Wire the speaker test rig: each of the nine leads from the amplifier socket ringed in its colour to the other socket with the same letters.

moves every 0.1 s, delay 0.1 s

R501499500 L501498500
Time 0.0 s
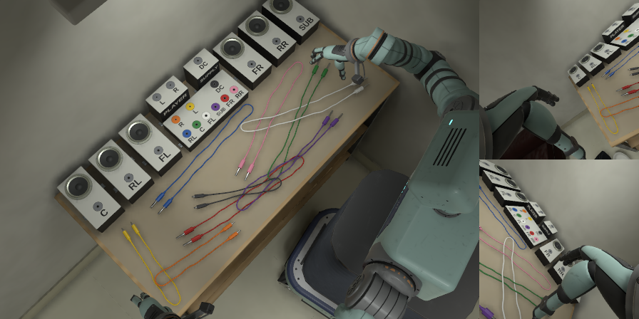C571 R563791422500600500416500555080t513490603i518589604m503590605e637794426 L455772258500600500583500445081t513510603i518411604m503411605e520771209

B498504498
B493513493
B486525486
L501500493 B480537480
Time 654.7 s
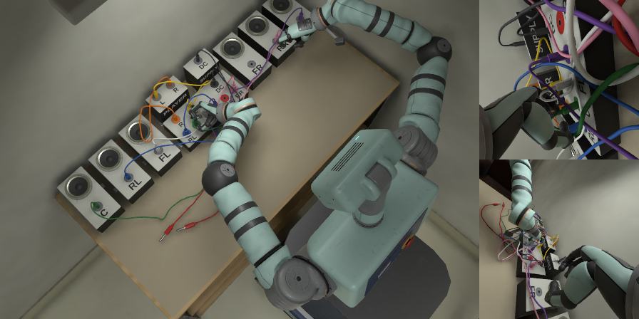C571 R536800446474597496404474487012t514522591i514557591m506537562e635780427 L462838401429557459550500413013t514479590i514443591m505463563e488777335

L502488499t500500501m500501501
L504484500t500499500m499501500
L507481502m499500499
L509478503
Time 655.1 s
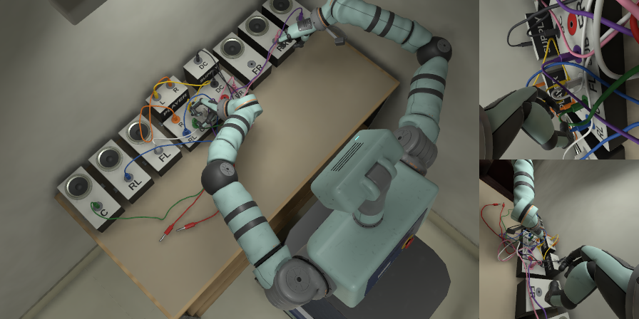C571 R536800446474597496404474487012t514522591i514557591m506537562e635780427 L464833402429557459550500413013t514478591i514443591m505464563e488775334

L509478500501501499500e503486501
L506478494502502498500
L502479484505503495500
L497482473507505492500
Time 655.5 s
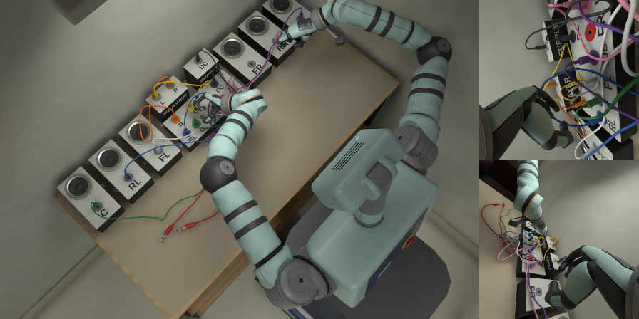C571 R536800447474597496404474487012t514522591i514557591m506537562e635780427 L467824402429560462548501412013t514478590i514443591m505463562e487768333

L493484466509508490500
L491485462509509488500
L491485461509509487500
L489485462509509487500
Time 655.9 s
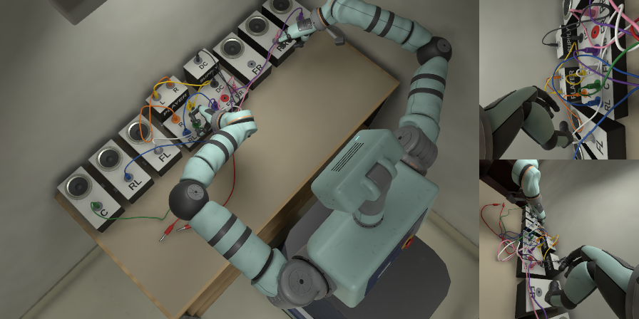C571 R536800446474597496404474487012t514522591i514557591m506537562e635780427 L464817388436575480537507407013t514478590i514443591m505463562e471757316

L486485464508509487500
L484486466508510487500e479497438
L482487468508510486500
L481487468507510486500
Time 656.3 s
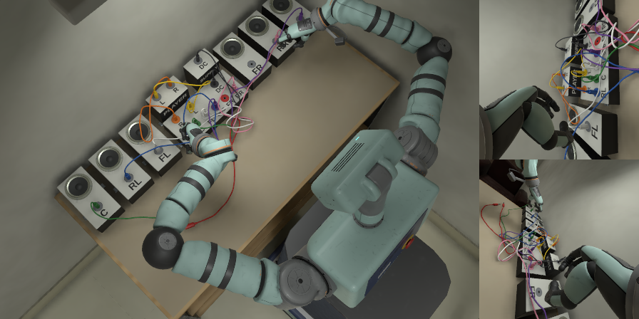C571 R536800446474597496404474487012t514522591i514557591m506537562e635780427 L459812374451587499525513404013t514478590i514443591m505463562e459754289

L480487469506511486500
L480486469506511486500
L481486469506511485500
L482486468505512485500
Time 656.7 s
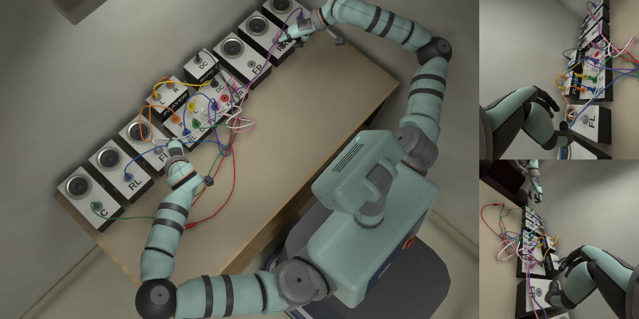C571 R536800446474597496404474487012t514522591i514557591m506537562e635780427 L451807361471595514512518402013t514478590i514443591m505463562e457754262

L484486468505511486500
L485487470504510487500
L488489475503509489500
L492492483502507492500
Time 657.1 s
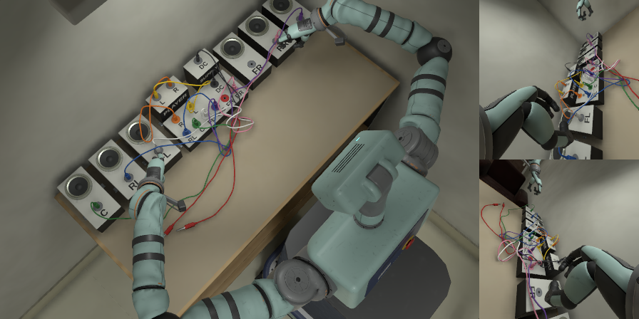C571 R536800446474597496404474487012t514522591i514557591m506537562e635780427 L445801348494597524501524403013t514478590i514443591m505463562e461755245

L496495490502505495500
L500497496501502498500
hold
hold
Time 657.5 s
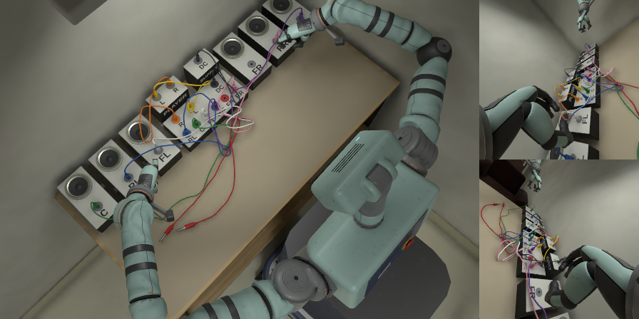C571 R536800446474597496404474487012t514522591i514557591m506537562e635780427 L443800344501596526497526404013t514478590i514443591m505463562e462757241

L501499499
hold
hold
L501499500
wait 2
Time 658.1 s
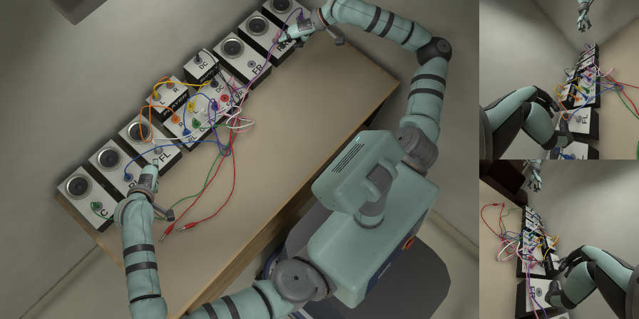C571 R536800446474597496404474487012t514522591i514557591m506537562e635780427 L443800344501597526497526404013t514478590i514443591m505463562e462757241

L501498499
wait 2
B497507500
B491519499
B485532499
B481542499
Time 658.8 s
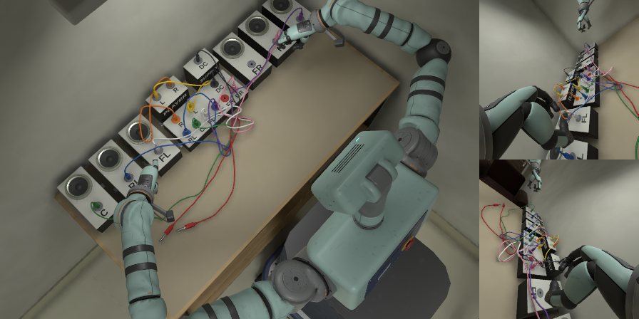C571 R535801444474596496404474487012t514522591i514557591m506537562e634780423 L443800343501597525496525403013t514478590i514443591m505463562e461757237

B478549499
B476553499
B475553499
B477549499
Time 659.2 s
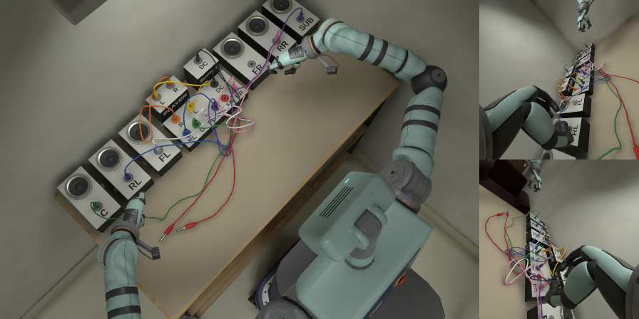C571 R528800420474597497404474487012t514522591i514557591m506537562e627780401 L435800319501596526496526404013t514478590i514443591m505463562e454757216

B481542499
B485533500
B490520500
B496508500
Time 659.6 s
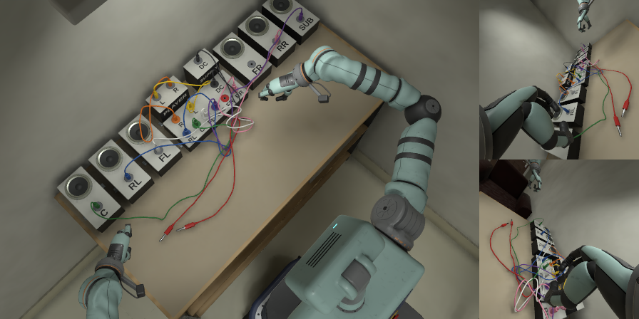C571 R521799400474597497404474487012t514522591i514557591m506537562e621780382 L428800299502596526496526404013t514478590i514443591m505463562e447757197

hold
hold
hold
hold
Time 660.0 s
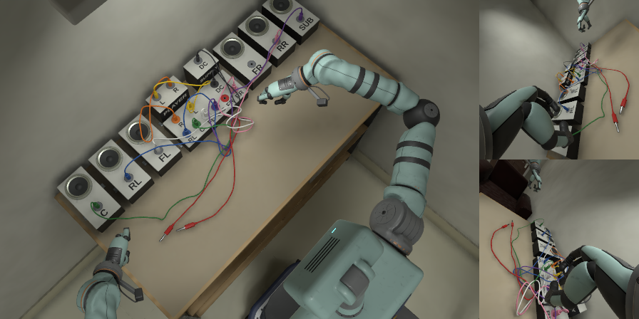C571 R521801400474597496404474487012t514522591i514557591m506537562e620780380 L428800299501597526496526403013t514478590i514443591m505463562e446757195

hold
hold
hold
R501500500
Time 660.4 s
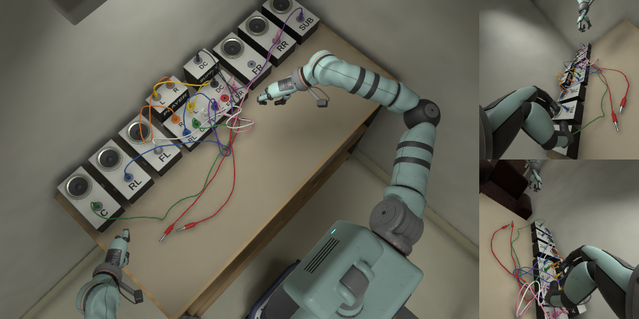C571 R521800399474597497404474487012t514522591i514557591m506537562e620780379 L428800298501597526496526404013t514478590i514443591m505463562e446757195

R498501495499502500500
R493502488498505499500
R487505480496508498500
R482509474494511497500
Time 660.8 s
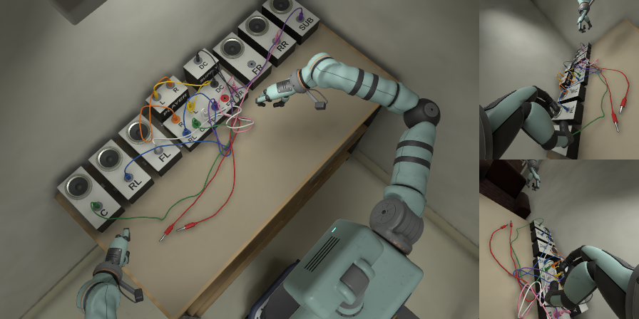C571 R520801397475597496404475491012t514522591i514557591m506537562e620780380 L428800298501597526496526404013t514478590i514443591m505463562e446757195

R480511471492514497500
R479511469492515498500
R478512468491514499500
R478513468491514499500
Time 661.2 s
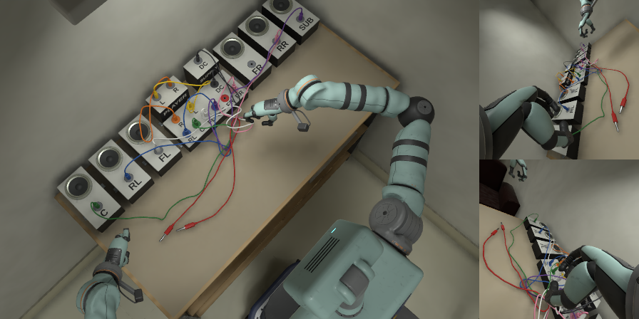C571 R511806385478597490403479513012t514522591i514557591m506537562e616779381 L428800298501597526496526404013t514478590i514443591m505463562e446757195

R479515469491515499500
R479516469491516500500
R479518469491515500500
R479520469491515501500
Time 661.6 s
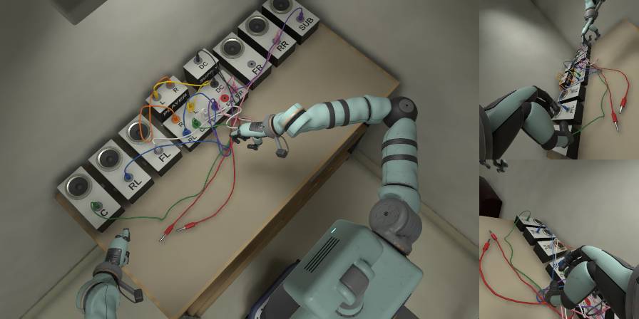C571 R501813371476595482408484537012t514522591i514557591m506537562e606784383 L428800298501597526496526404013t514478590i514443591m505463562e446757195

R479521469491516502500
R480521468491516502500
R480521468492516503500
R480521468492516503500
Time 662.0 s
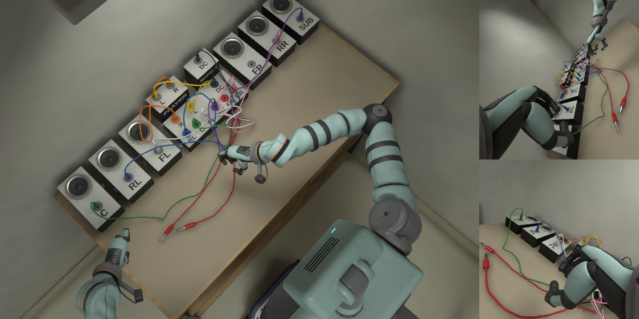C571 R491823357470592476420489559012t514522591i514557591m506537562e592795382 L428800298501597526496526404013t514478590i514443591m505463562e446757195

R480522469492516504500
R480522469492516504500
R480522468492516505500
R481523468493516505500
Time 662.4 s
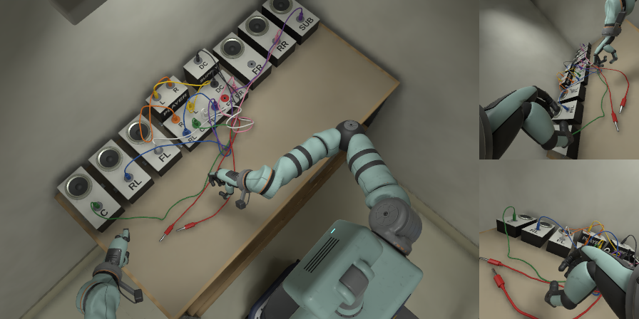C571 R481833343459587473437494578012t514522591i514557591m506537562e577809376 L428800298501597526496526404013t514478590i514443591m505463562e446757195

R481522469493515505500
R483520472494514506500
R488514479496511505500
R493508487498507503500
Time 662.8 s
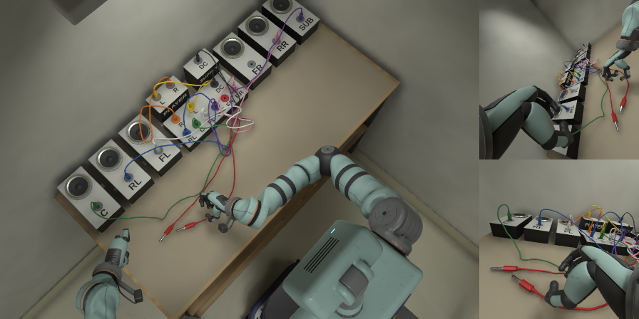C571 R472843329446581475457499590012t514522591i514557591m506537562e565824362 L428800298501597526496526404013t514478590i514443591m505463562e446757195

R497504494
hold
hold
hold
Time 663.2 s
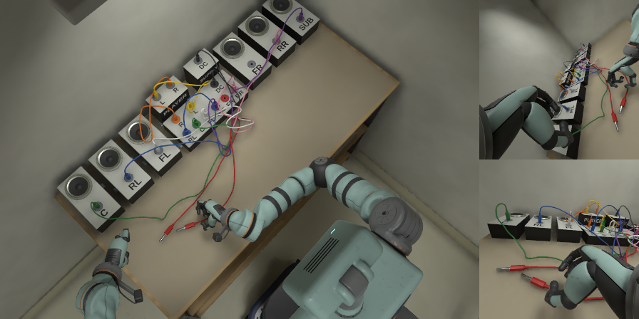C571 R469846326443579477463500593012t514522591i514557591m506537562e562828356 L428800298501597526496526404013t514478590i514443591m505463562e446757195

hold
hold
hold
R502498501
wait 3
R497502498499501500500e496497500
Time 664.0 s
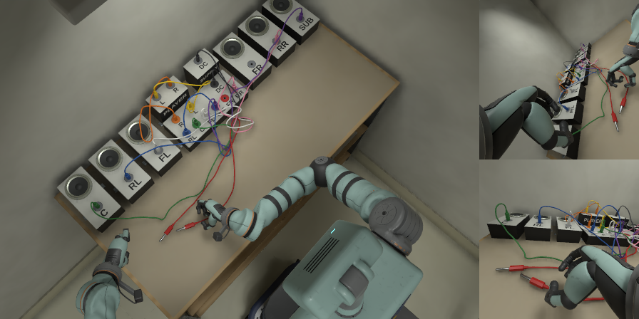C571 R469846326443579477463500593012t514522591i514557591m506537562e563828357 L428800298501597526496526404013t514478590i514443591m505463562e446757195

R492507497
R487512495
R484515494
R487516494
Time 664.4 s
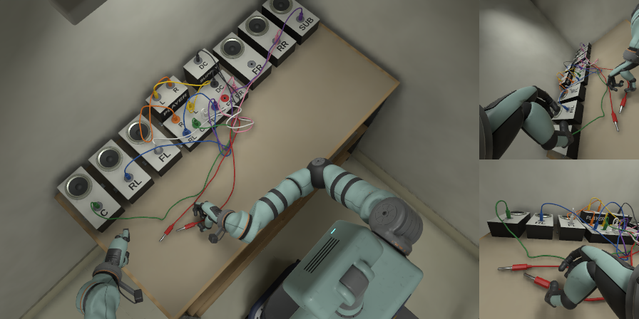C571 R466850325443579477463500593012t514522591i514557591m506537562e560827355 L428800298501597526496526404013t514478590i514443591m505463562e446757195

R493515496
R498510499
R501506500
hold
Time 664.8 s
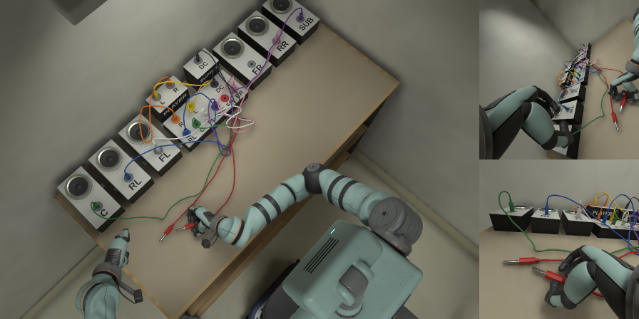C571 R461856323443579477463500593012t514522591i514557591m506537562e557829352 L428800298501597526496526404013t514478590i514443591m505463562e446757195

hold
hold
Rt500501499i500499500
Rt500505499i500495500
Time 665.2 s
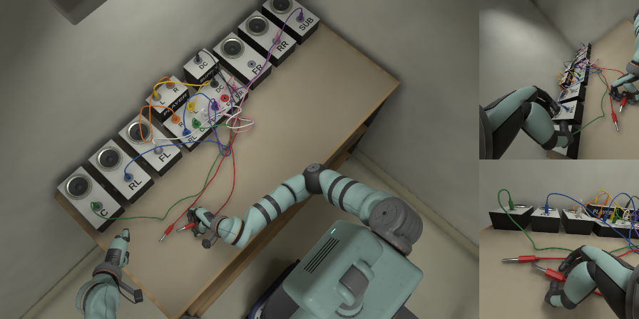C571 R461857323443579477463500593012t514522591i514557591m506537562e557829352 L428800298501597526496526404013t514478590i514443591m505463562e446757195

Rt500505500
Ri500495500
Ri500495500
Ri500495500
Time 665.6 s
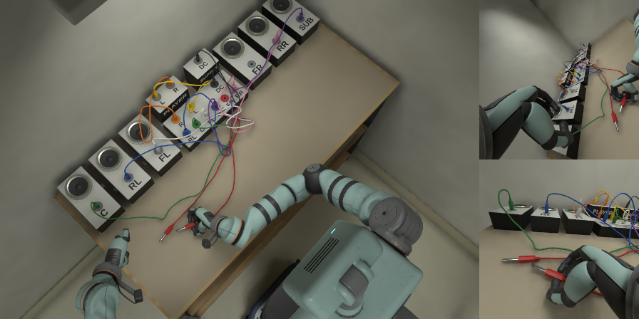C571 R461857323443579477463500593005t514526591i515552592m506537562e557829352 L428800298501597526496526404013t514478590i514443591m505463562e446757195

Rt500497500i500497500
Rt501504497i501495497
Rt502513492i503488492m500500497
Rt503521487i504483487
